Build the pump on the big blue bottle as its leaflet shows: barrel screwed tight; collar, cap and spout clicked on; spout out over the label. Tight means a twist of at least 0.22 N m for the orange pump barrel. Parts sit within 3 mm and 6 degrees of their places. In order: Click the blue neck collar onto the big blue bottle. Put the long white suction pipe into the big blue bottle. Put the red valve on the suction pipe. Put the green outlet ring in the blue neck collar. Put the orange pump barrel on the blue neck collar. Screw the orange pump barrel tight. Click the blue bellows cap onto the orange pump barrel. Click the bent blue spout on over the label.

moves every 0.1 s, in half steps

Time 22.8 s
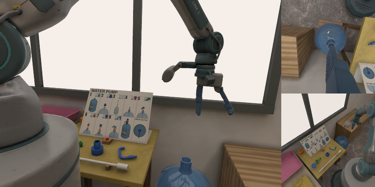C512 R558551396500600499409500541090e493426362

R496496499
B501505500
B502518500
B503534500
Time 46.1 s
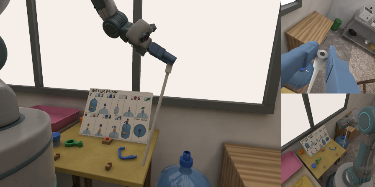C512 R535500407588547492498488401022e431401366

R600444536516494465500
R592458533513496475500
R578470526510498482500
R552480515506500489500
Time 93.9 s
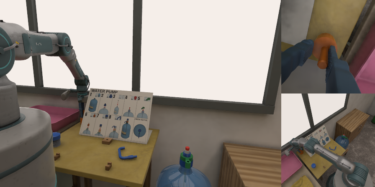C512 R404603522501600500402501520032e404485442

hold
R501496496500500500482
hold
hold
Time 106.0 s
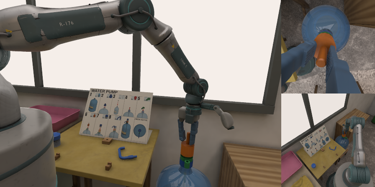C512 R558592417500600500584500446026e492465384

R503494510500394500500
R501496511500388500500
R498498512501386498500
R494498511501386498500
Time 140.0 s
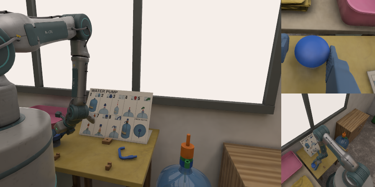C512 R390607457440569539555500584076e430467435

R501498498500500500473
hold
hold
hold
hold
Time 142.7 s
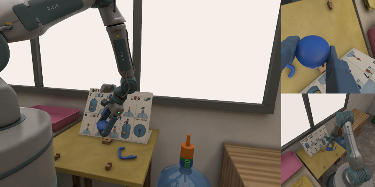C512 R453582438446584505449463577058e461440405

R571486478503442472500
R572486476501440471500
R572486476499440472500
R573486478494440473500
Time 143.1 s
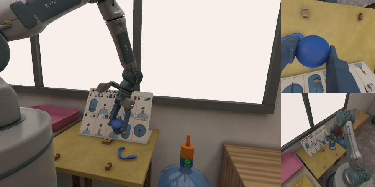C512 R469579433465593488416475547058e459437403

R573486478494440475500
R575486479492440474500
R575486477489440475500
R575486477487440475500
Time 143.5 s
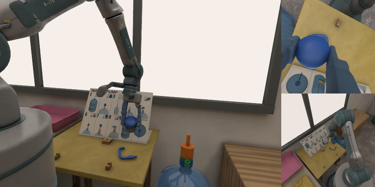C512 R485577428490596474401492508058e457436404

R577484478487440477500
R579484478484440478500
R579484478482442479500
R581484479479442480500
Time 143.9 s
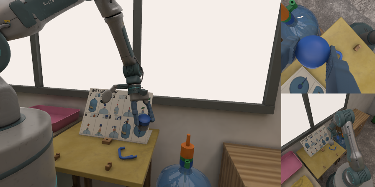C512 R502574424517592466406505466058e457435404

R581482479477440482500
R583482479477440482500
R585484478476442483500
R592484476476444483500
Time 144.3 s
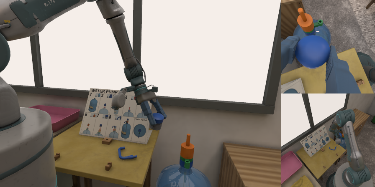C512 R520571419542584465429506429058e459436403

R601482475476446483500
R609482471478454484500
R613486471482466483500
R602494473490482486500
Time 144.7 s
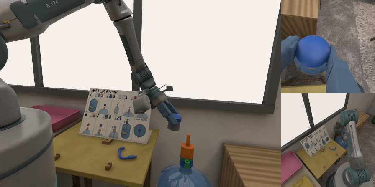C512 R543568413560574469456499410058e467439399

R581500479496494488500
R549506487
R523512495
R506510500
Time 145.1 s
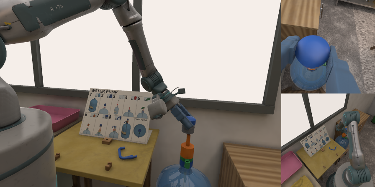C512 R556570410565570470458499409058e473444397

hold
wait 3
R496496499
R496496501
hold
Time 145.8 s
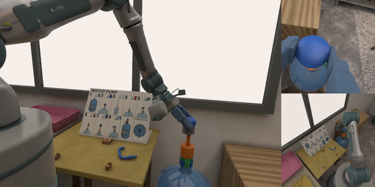C512 R556571411565570470458499409058e473445397

R496496501
R496496499
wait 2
R500498500
R502500501503500499500
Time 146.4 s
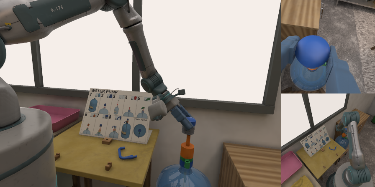C512 R556571411565570470458499409058e473445397

R504502501
R502502501
R500504500
R498508499
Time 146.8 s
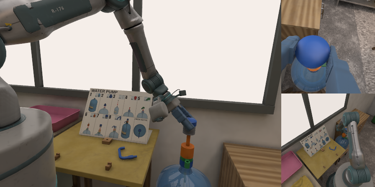C512 R557572411565570470458500409058e474446397

R498510499
R496510499
R496508499
R498510499
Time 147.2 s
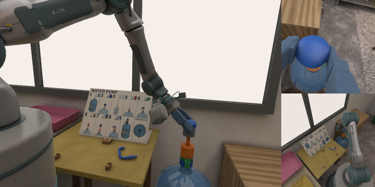C512 R557574411565570470458500409058e475448398

R497510501
R497508501
R497508501
R498508499
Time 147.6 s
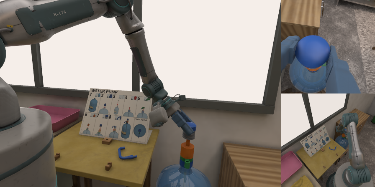C512 R557577411565570470458500409058e475450398

R498508499
R498508499
R497508501
R497508501
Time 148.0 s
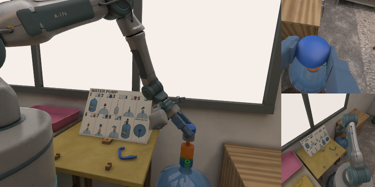C512 R557579411565570470458500409058e476452399

R497510501
R497510501
R498508499
R498508499
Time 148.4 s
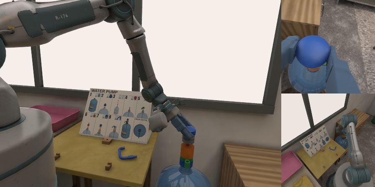C512 R557582411565570470458500409058e477454400

R497510501
R497510501
R497508501
R497508501
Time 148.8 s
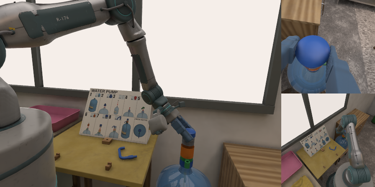C512 R557584411565570470458500409058e478456400

R497508501
R497508501
hold
hold
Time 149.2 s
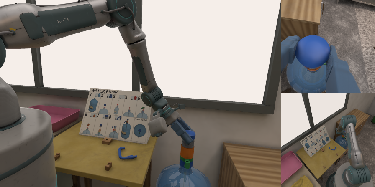C512 R557587411565570470458500409058e478458401

hold
R498500499
R498502499
R498506499
R498508499
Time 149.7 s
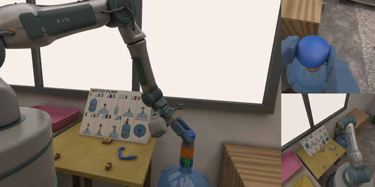C512 R557587411565570470458500409058e478458401

R498510499
R498512499
R498512499
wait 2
R498510499
R498508499
R498506499
R498504499502500501514
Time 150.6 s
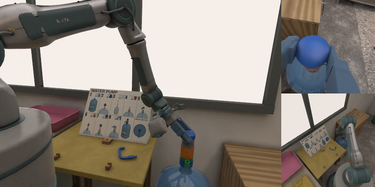C512 R557587411565569470458500409058e478459401

hold
hold
hold
hold
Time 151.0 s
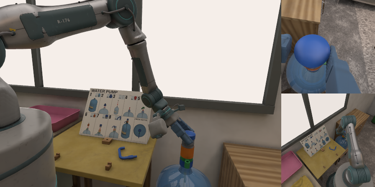C512 R557588411565570470458500409072e479459401

R497494497
R496492494
R496492494
hold
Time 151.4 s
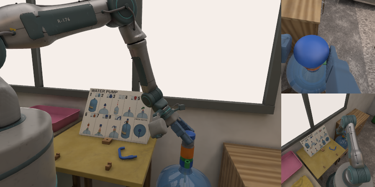C512 R557587410565570471458501409072e478458400

hold
hold
R494492500
R489484501
R484472505
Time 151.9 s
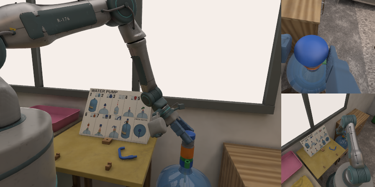C512 R556586411565570471458500409072e478457400

R478462507
R466448512
R451442515499498497500
R423456516497490497500
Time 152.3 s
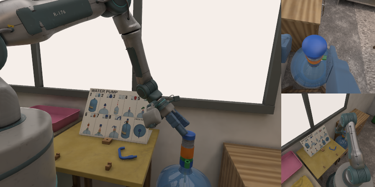C512 R549576413566569471459501409072e472448401

R399480512496482494500
R387508510496474494500
R387528508494468492500
R391542505492466491500
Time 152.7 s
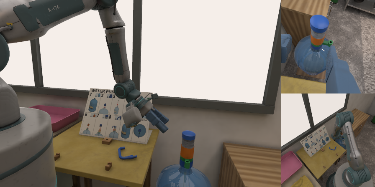C512 R527577416573566482476499403072e462443407

R393550504492466491460
R393554504492466491460
R395556505494464492460
R398560503494464492469
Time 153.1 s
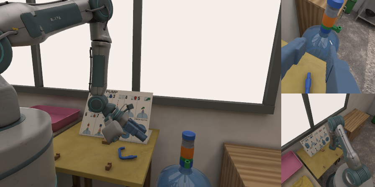C512 R505588417580560499502496400033e454454419

R404562503494468492500
R420562505496476494500
R440556503497486497500
R472544501498494499500
